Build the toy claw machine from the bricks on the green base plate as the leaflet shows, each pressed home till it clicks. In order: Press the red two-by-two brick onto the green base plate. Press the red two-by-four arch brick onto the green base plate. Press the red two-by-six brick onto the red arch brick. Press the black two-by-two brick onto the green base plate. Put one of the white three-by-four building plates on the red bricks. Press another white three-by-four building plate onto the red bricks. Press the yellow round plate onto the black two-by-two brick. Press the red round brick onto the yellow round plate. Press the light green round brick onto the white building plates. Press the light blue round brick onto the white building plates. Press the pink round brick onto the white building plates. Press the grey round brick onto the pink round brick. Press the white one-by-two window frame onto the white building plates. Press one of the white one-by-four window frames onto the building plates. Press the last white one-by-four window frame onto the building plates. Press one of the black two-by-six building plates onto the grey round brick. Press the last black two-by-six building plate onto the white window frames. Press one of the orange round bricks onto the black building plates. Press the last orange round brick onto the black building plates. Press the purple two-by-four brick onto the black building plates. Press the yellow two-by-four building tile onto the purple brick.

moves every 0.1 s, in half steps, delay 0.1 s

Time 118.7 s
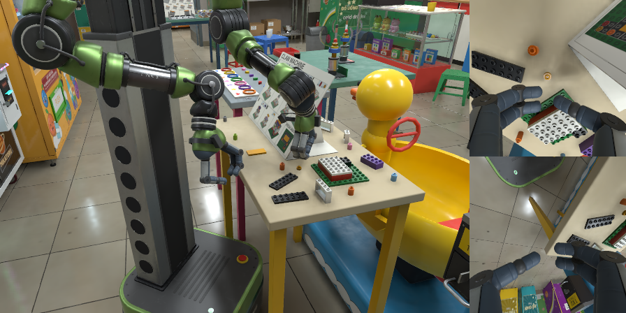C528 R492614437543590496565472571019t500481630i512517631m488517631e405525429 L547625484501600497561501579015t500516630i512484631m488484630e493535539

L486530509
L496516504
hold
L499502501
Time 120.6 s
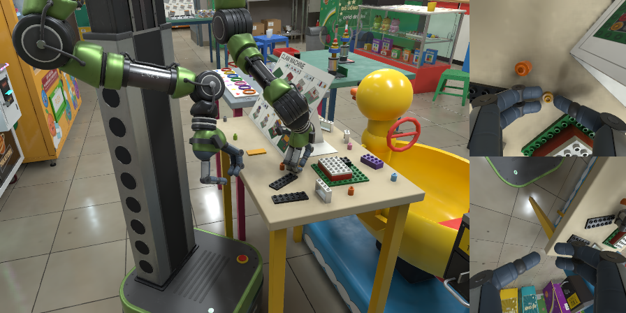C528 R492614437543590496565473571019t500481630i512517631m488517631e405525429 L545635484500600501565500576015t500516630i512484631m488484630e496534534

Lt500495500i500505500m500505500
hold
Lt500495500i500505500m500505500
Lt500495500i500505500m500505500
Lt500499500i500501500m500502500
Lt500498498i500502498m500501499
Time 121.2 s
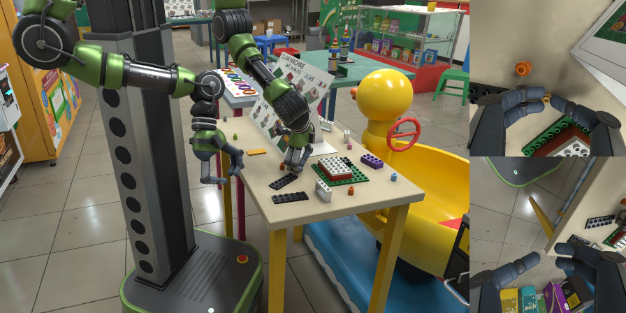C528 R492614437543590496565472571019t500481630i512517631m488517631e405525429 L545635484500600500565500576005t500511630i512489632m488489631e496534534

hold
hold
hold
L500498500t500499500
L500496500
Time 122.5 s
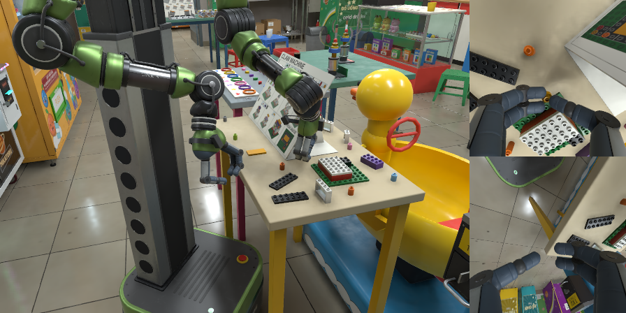C528 R492614438543590496565472571019t500481630i512517631m488517631e405525429 L554622484496600505539497592004t500511629i512489630m488490630e504533526

L633480521498380493500
L628494524496388487500
L594510524496418487500
L557522516498450490500
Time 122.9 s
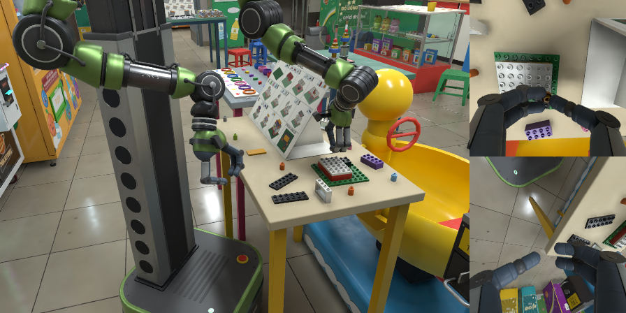C528 R493615437542590496565473571019t500481630i512517631m488517631e405525429 L576620487497600501469498595004t500511629i512489630m488490630e524526517

L523524508500478494500
L507518501
hold
L499502501499500499500
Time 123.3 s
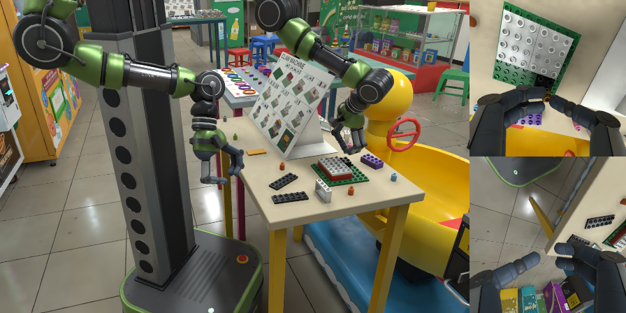C528 R493614437543590496565473571019t500481630i512517631m488517631e405525429 L581624488500600501455499589004t500511629i512489630m488490630e529523515

L499500501
hold
hold
hold
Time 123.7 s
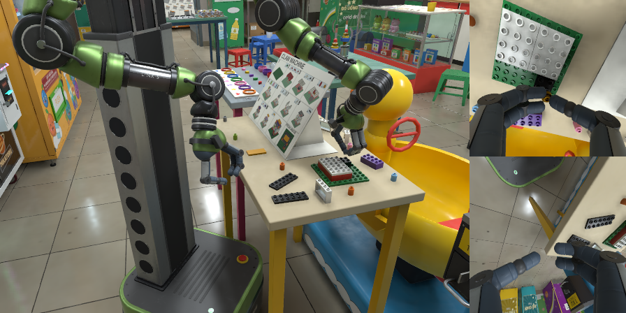C528 R493614437542590496565473571019t500481630i512517631m488517631e405525429 L581624488500600500455500589004t500511629i512489630m488490630e529523515

hold
L501512499507500501500
L499520499513500501500
L499518499513500501500
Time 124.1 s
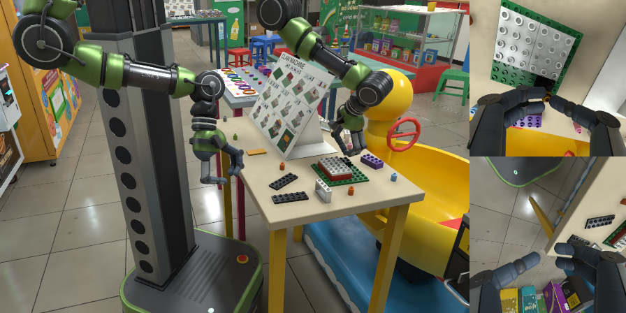C528 R492614437543590496565473571019t500481630i512517631m488517631e405525429 L582625488500600502455498589004t500511629i512489630m488490630e530522514

L497512500
hold
hold
hold
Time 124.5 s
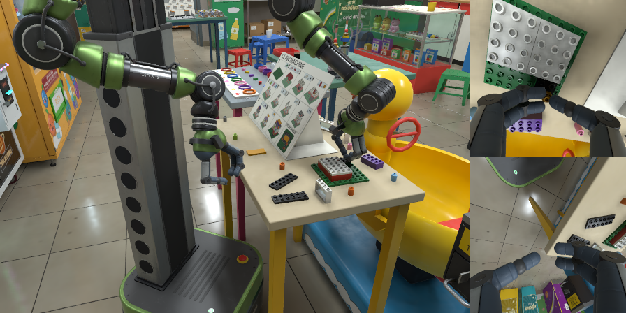C528 R493615437543590496565472571019t500481630i512517631m488517631e405525429 L582627488500600507455494589004t500510629i512489630m488490630e537516507

hold
hold
hold
hold
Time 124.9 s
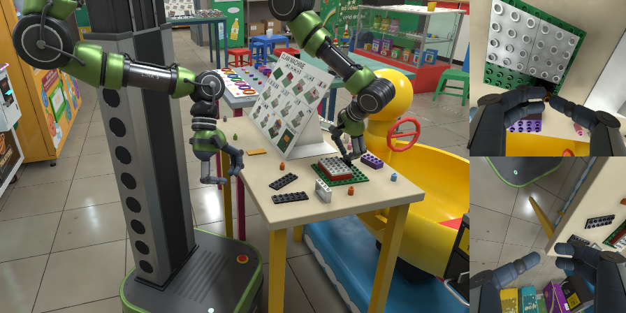C528 R493615437543590496565473571019t500481630i512517631m488517631e405525429 L582627488500600507455494589004t500510629i512489630m488490630e537516507

Lt500497498i500503499m500502499
L499502501t500496498i500504499m500503499
L499506501i500503499
L499508501i500503499
L499506501
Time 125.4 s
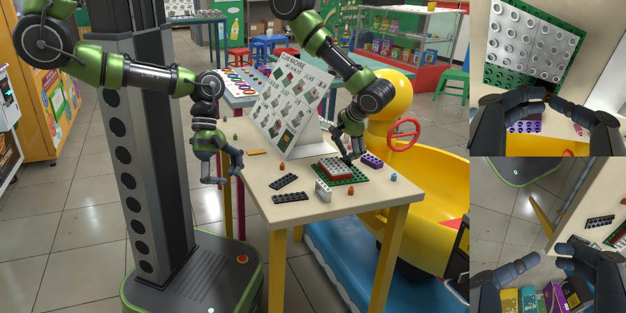C528 R492614437543590496565473571019t500481630i512517631m488517631e405525429 L581628488500600506455494589002t500510628i512490630m488490630e540513505

L497504503t500498499i500502499m500501499
Lt500497498m500501499
Lt500496498
Li500502500m500502499
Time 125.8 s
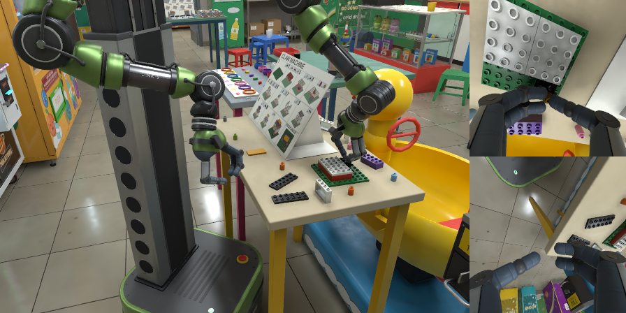C528 R493615437543590496565472571019t500481630i512517631m488517631e405525429 L582629488500600506455494589002t500510629i512491629m488491630e542511504

hold
hold
hold
hold
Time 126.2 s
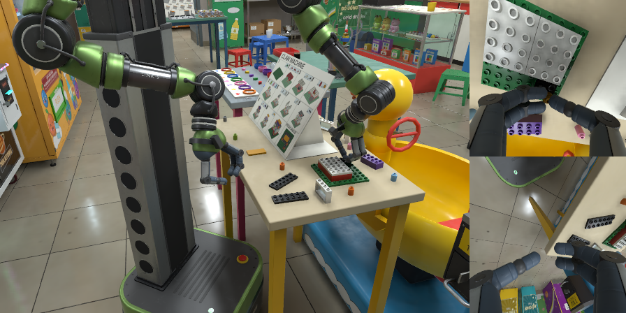C528 R493615437543590496565472571019t500481630i512517631m488517631e405525429 L582629488500600506455494589002t500510629i512491629m488491630e542511504

L497498503t500497498e482518513
L497492500m500501499e468532522
L497490500t500498499i500501501e466532523
L496488501m500501499e473524519
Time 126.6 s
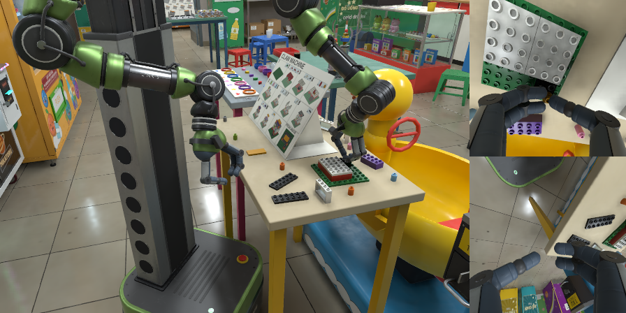C528 R493615437542590496565473571019t500481630i512517631m488517631e405525429 L581628488499600506455494589003t500510629i512490630m488490630e540514506

L497492503t500499500i500501500m500501500e485512510
Le493504504
hold
Li500502499
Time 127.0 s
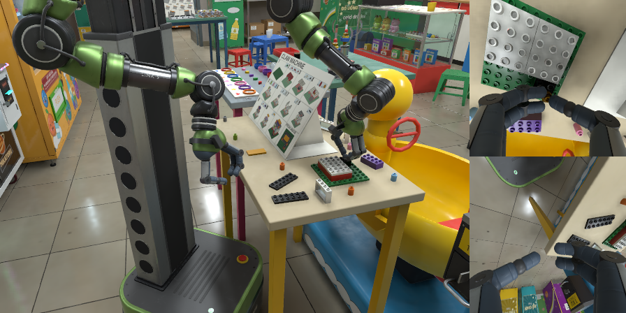C528 R493614437543590496565473571019t500481630i512517631m488517631e405525429 L581627488500600506455494589003t500510629i512490631m488490631e536517508

hold
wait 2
L499500501
L499502501
L499504501
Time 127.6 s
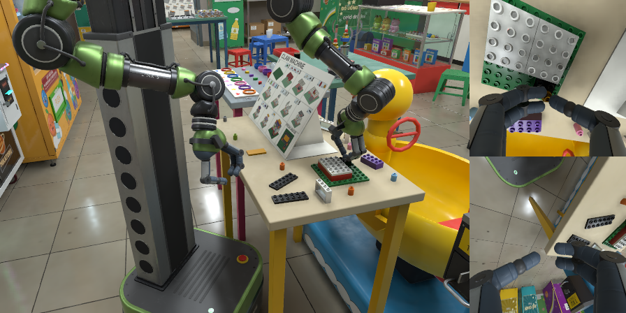C528 R493614437543590496565473571019t500481630i512517631m488517631e405525429 L581627488500600506455494589003t500510629i512490631m488490631e537516508

L499504501e515484490
L499502501e511486491
Le508492494
hold
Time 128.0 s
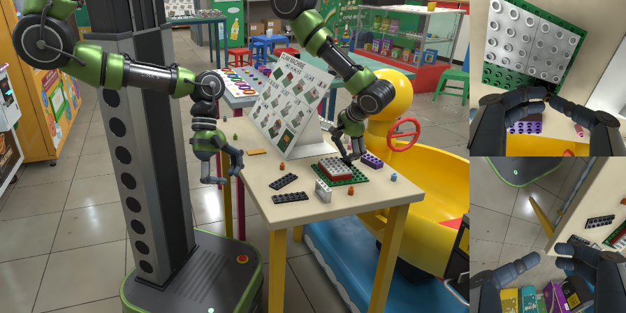C528 R492614437543590496565473571019t500481630i512517631m488517631e405525429 L581628488500600506455494589003t500510629i512490631m488490631e539514506

hold
hold
Lt500496498i500503498m500503498
L497502500i500504498m500504498e510488493
L497504500t500497499i500503499m500503499e525470480
